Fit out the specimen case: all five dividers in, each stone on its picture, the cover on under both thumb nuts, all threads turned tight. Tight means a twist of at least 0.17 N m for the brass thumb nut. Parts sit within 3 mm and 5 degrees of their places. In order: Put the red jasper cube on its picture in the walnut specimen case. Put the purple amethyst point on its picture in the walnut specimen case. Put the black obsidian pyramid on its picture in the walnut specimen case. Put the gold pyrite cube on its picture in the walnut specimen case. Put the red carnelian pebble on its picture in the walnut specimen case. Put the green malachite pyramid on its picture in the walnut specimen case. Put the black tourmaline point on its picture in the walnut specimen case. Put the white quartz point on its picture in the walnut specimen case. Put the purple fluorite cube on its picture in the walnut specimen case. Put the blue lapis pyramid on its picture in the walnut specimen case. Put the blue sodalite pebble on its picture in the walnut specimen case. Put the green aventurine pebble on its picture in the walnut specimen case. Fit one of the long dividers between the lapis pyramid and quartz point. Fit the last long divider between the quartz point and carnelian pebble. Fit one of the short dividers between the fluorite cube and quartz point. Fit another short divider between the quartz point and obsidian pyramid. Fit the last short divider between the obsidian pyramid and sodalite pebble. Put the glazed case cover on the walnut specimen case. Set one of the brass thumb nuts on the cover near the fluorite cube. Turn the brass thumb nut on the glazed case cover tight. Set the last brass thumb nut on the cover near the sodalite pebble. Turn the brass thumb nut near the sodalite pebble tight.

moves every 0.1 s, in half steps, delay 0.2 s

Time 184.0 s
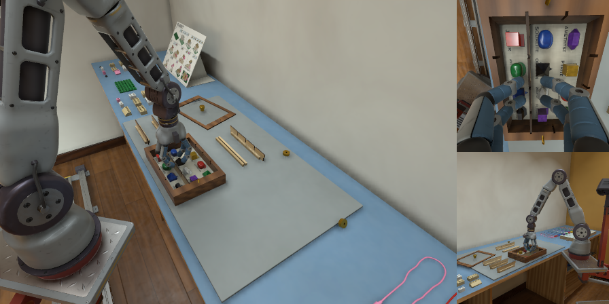C539 R457640418501600503584498555030t518476646i518523646m482523646r482477646e428498373

R591492554498502501500
R591494554
R591498554
R592500553499500498500
R593502555
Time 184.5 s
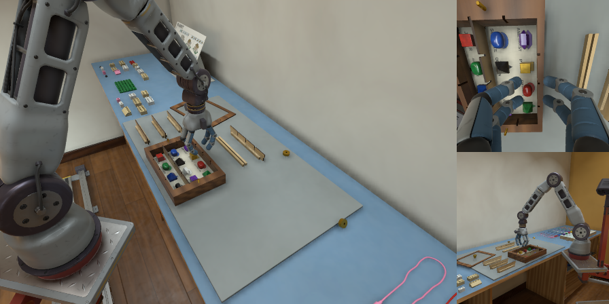C539 R479636431500600501584499554034t518475646i518525646m482525646r482475646e440506381

R591502554
R591504554500500500500
R590508552
R585516548500502500500
R571520543
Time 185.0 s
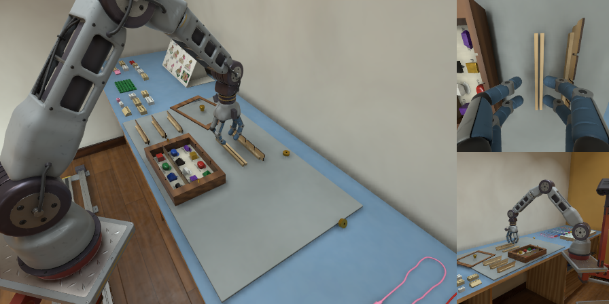C539 R504637446500600500584500554034t518475646i518525646m482525646r482475646e454521391

R550522530
R529518517
R514512508
hold
hold
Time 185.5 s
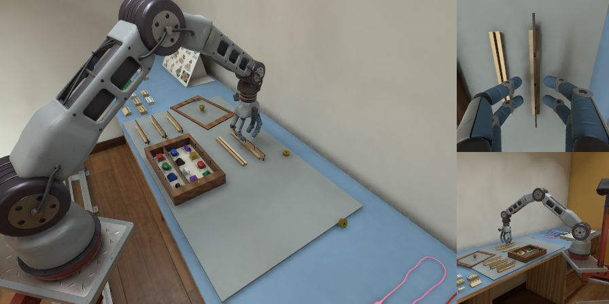C539 R519642455499600500585501553034t518475646i518525646m482525646r482475646e462532396

hold
hold
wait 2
R498508501t500503500i500497500m500497500r500503500
R498518501t500504500i500496500m500495500r500505500
R498524501t500504500
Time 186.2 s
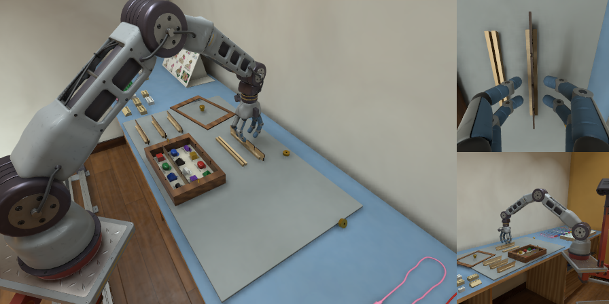C539 R519643455500600500585500553032t518476646i518524646m482524646r482476646e462532396

R498522501499500498500t500504500i500496500m500495500r500505500
R498514501t500504500i500496500m500495500r500505500
R500508500t500504500i500496500m500495500r500505500
Rt500504500i500496500m500495500r500505500
R500502500t500504500i500496500m500495500r500505500
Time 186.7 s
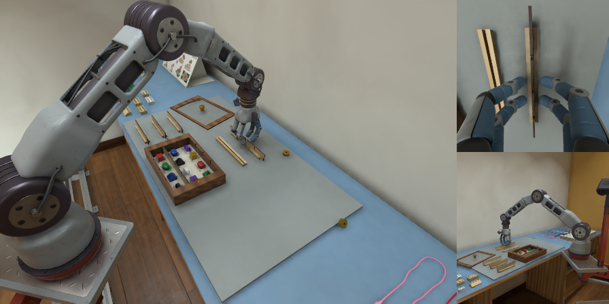C539 R518647455501600500585500553020t518483646i518518646m482516647r482484647e462535398

Rt500504500i500496500m500495500r500505500
Rt500504500i500496500m500495500r500505500
Rt500504500i500496500m500495500r500505500
Rt500504500i500496500m500495500r500505500
Rt500504500i500496500m500495500r500505500
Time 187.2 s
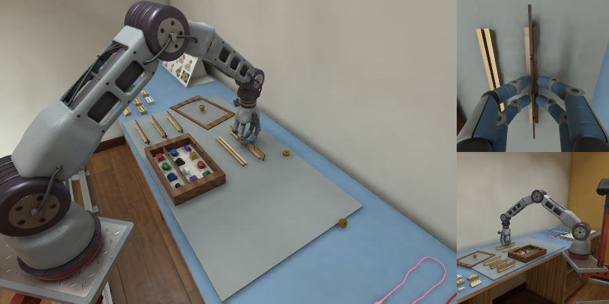C539 R518647455501600500585500553009t518488646i518513646m482510647r482490647e463535398

R500498500t500504500i500496500m500499500r500501500
R499486498t500504500i500496500
R495468496t500499500i500496500m500500499r500500499
R486448492500498500500t500505498i500493497m500490496r500509496
R472436485500496500500t500516491i500479488m500475486r500524487
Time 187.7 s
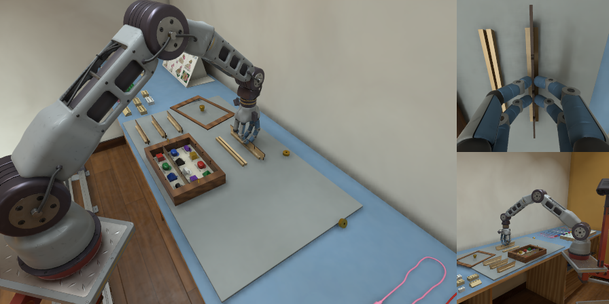C539 R518644455501600500585500553001t518492647i518509647m482510647r482491647e462533397

R451442471500496500500t500526484i500467478m500464476r500536476
R432458460500494500500t500528482i500464474m500461472r500539472
R415476452500492500500i500465475m500462473r500538473
R407488445501492502500
R406496443499492503500t500526484
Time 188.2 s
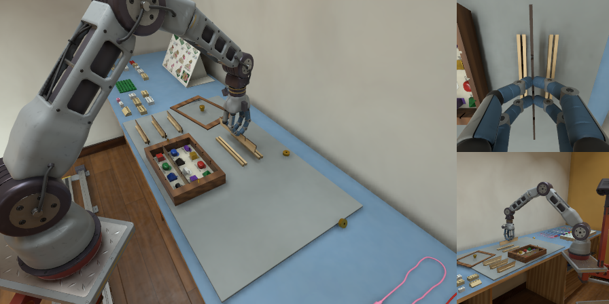C539 R503632446501600500582499558000t518494645i518507645m482507646r482494646e450516388

R406498443498492501500
R404500445500492500500
R406502443500492500500
R413506448
R425510455498496501500
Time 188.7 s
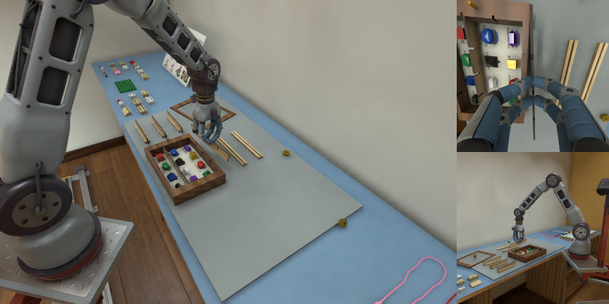C539 R475632429501600501577499564000t518494645i518507645m482507646r482494646e435503377

R448514469
R472516482
R489512493
hold
hold
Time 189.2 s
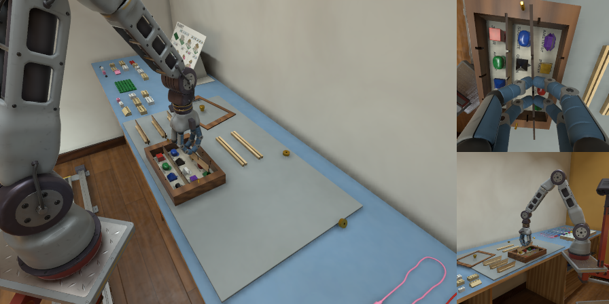C539 R465635423501600500576499565000t518494645i518507645m482507646r482494646e430499374

hold
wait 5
R501502502
R502504503502498499500
R501510502
R500514500500500500500
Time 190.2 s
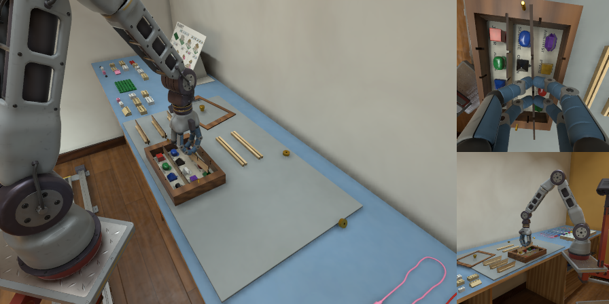C539 R466635424501600501575499566000t518494645i518507645m482507646r482494646e430500375

R500514500500510500500
R500510500500518500500
R500508500500518500500
R501508502500514500500
R500510500500510500500
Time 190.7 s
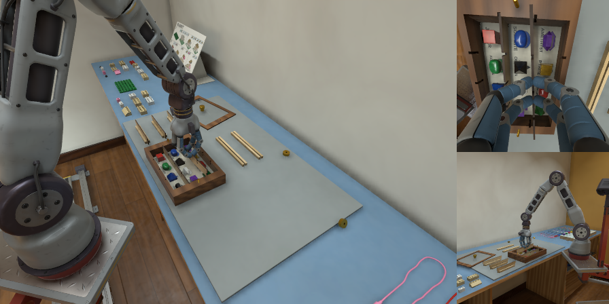C539 R466639424501600501582499557000t518494645i518507645m482507646r482494646e431501377

R500510500
R500510500t500526483r500536474
R500508500
R500506500
R499502498
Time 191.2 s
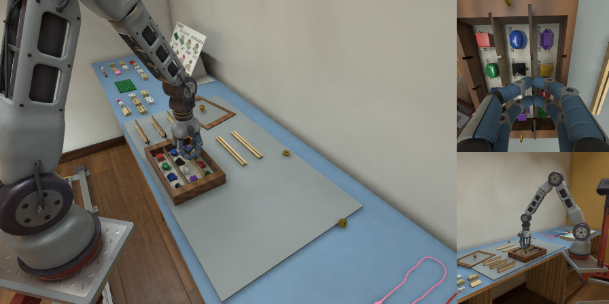C539 R466641424501600501584499555000t518494645i518507645m482507646r482494646e433502378

R499502498
R497502499
R497502499
hold
R497502499i500464474m500462474
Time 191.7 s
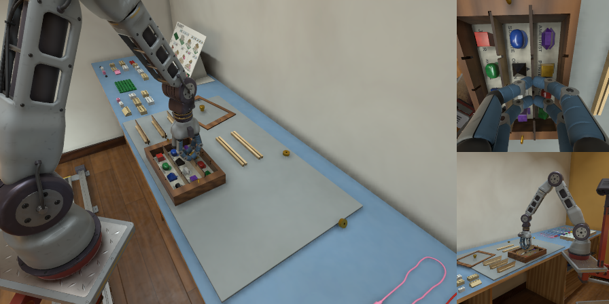C539 R465641423501600500584499554000t518494645i518507645m482507646r482494646e432502378

hold
R500502500
R503504501
hold
hold
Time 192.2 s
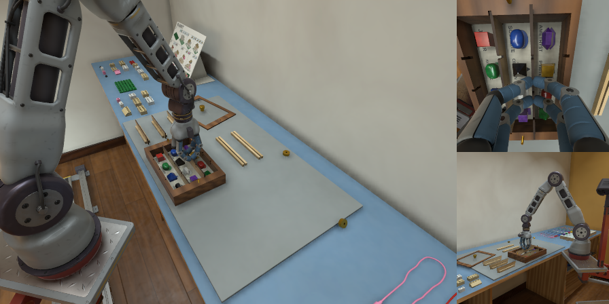C539 R465642423501600501584499554000t518494645i518507645m482507646r482494646e433502379

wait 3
R500502500
R500506500
R502510499
R502510499
R500510500
R501512502
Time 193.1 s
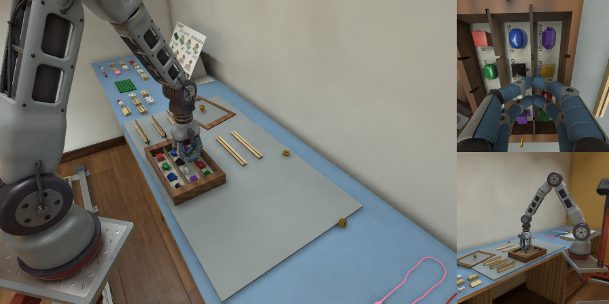C539 R465644423501600501584499554000t518494645i518507645m482507646r482494646e434503380

R500510500
hold
hold
hold
hold
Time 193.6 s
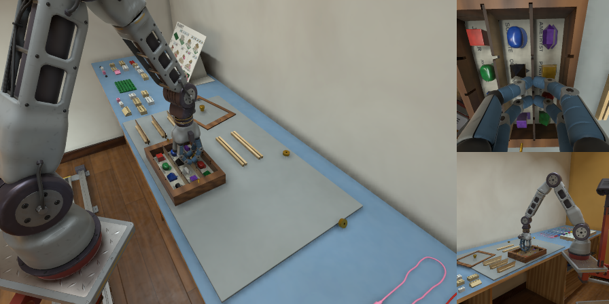C539 R465645423501600501584499554000t518493646i518508645m482507646r482493646e434504381

hold
Rt500514493i500480489m500479489r500520490
R501498502t500499500i500499500m500499500r500501500
Ri500501500m500501500r500499500
R500496500
R500496500t500500499m500500499
R500496500i500500499m500500499r500500499
Rt500496499i500504499m500504499r500496499
Rt500493500i500507500m500507500r500493500
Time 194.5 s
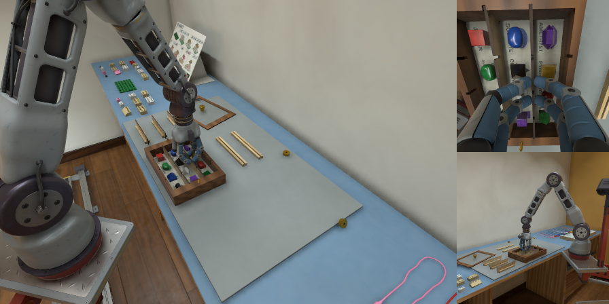C539 R465644423501600501584499554002t518491646i518510645m482510646r482491646e434504380

Rt500493501i500507501r500493500
Rt500497502i500503502m500503501r500496501
Rt500500501i500501501
hold
hold
R499486503t500498500i500502500m500502500r500498500
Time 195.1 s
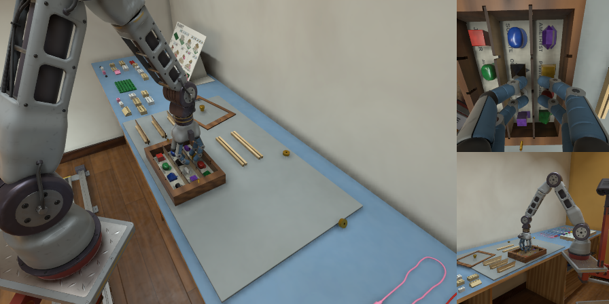C539 R465644423501600501584499554015t518485647i518516647m482515647r482484647e434503380

R497472507t500494500i500505500m500506500r500495500
R484460524t500491500i500509500m500509500r500491500
R469456545t500492500m500508500
R454460566
R445472582
